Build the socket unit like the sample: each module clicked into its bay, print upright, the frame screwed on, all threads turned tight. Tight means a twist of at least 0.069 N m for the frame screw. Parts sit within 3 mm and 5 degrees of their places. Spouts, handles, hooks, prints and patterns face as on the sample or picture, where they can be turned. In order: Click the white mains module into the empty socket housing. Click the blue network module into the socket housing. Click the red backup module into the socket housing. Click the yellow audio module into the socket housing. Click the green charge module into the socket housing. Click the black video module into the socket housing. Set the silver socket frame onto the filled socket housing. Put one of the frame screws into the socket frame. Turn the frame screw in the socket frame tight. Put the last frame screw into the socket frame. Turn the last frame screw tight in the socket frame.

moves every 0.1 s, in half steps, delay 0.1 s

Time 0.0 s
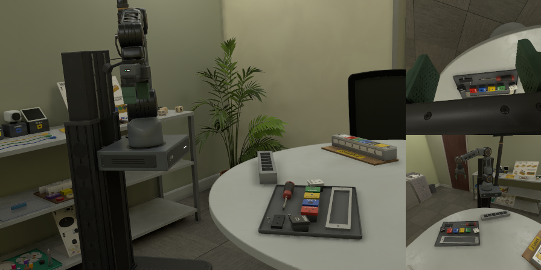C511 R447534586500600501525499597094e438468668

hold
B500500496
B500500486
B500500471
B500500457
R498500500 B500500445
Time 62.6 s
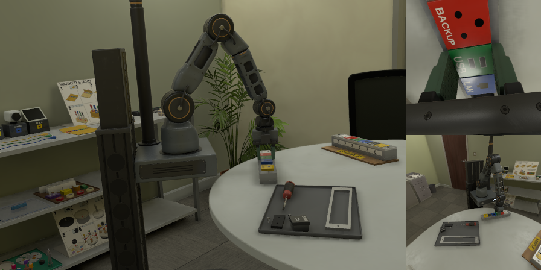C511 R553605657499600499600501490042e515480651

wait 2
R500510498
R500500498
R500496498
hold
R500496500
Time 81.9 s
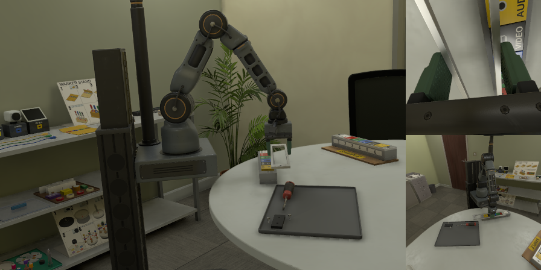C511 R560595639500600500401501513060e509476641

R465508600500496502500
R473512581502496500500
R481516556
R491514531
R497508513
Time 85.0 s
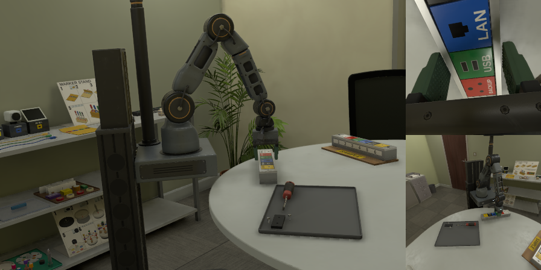C511 R553605657500600500401500510070e515480650

R500498500
R500490500
R500482500502500501500
R500478500
R500480500
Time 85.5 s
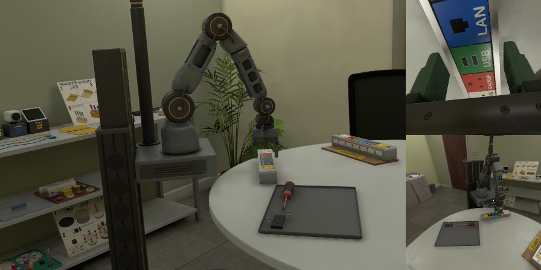C511 R553602657499600501401499510067e512478649

hold
hold
hold
hold
R499484496500500500460
R499472488500500500460
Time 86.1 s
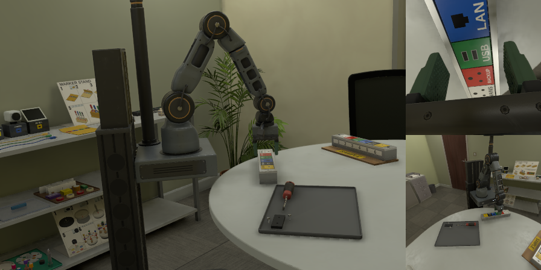C511 R553601657499600501401499510067e510477649

R493476454500500500460
R488490420
R487496398498500500462
R487498390
R486500386498498499500
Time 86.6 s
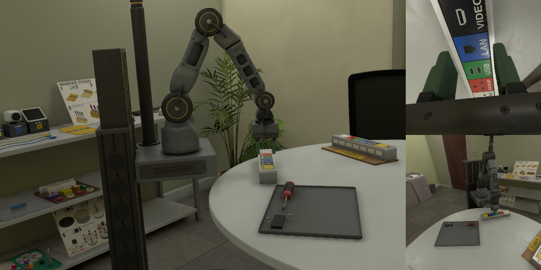C511 R551596639499600501400499510036e505474640

R486500386
R484500387498498500500
R484500387498496500500
R483500385
R485500384498498500500
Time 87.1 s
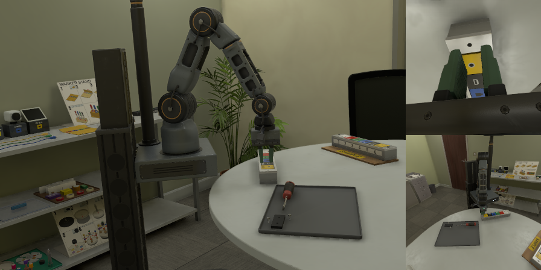C511 R547596610500600501400500508021e504476627

R486500386498498500500
R486500386
R486500386498498500500
R486500386498496500500
R486500386
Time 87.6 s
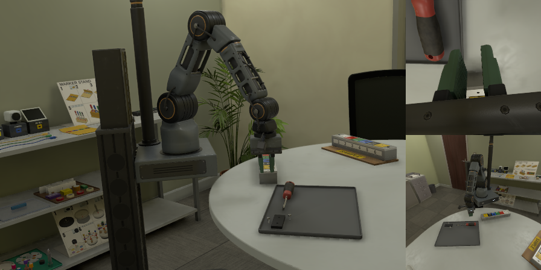C511 R543596580500600501400500506021e504480613

R483500385498498500500
R483500385498498500500
R486500386498496500500
R486504388
R486508388
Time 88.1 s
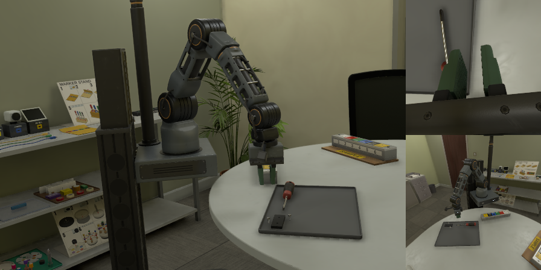C511 R539596550500600501400500503021e504489598

R486520396
R488532412498498499500
R494538444
R498536476
R500524494
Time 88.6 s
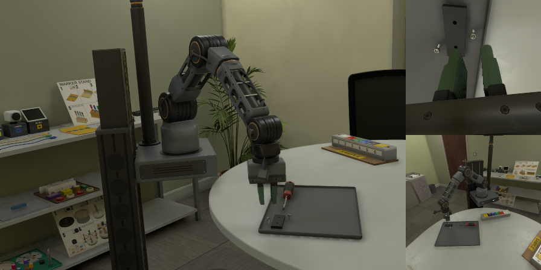C511 R536603528500600500400500502021e504501586

R501508498500500500500
hold
R500500502
R500502502
R500510502
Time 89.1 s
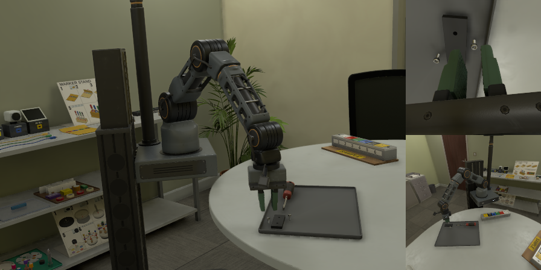C511 R536605528500600500400500502021e504502586

R500518502
R500526502
R500526500
R500524500
R500518500
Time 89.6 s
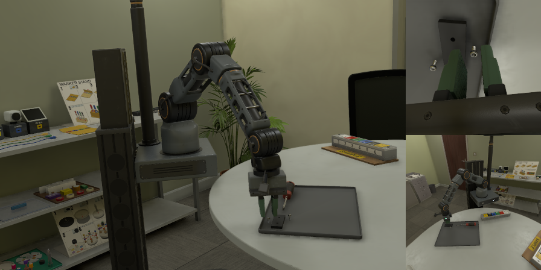C511 R537611528500600500400500502021e506505584

R500510500
hold
hold
R500500500500500500486
hold
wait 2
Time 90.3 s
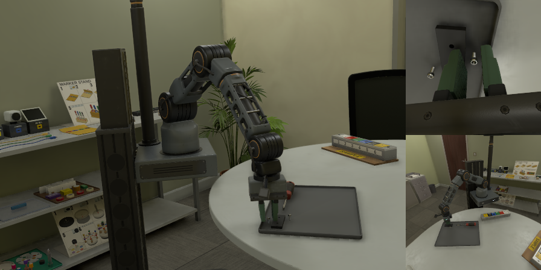C511 R536613528500600500400500502019e506506584

hold
hold
R500496502
R500482502
R500464502
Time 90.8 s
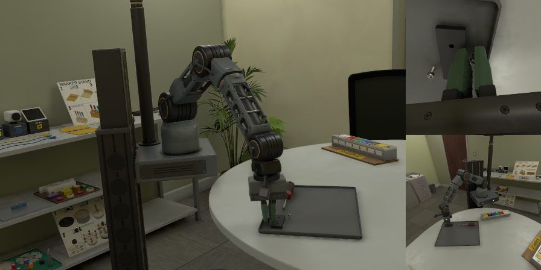C511 R536613528500600500400500502008e506506584

R501440510
R502424526500494500500
R508428558500482500500
R513448585500470502500
R516472603500462502500
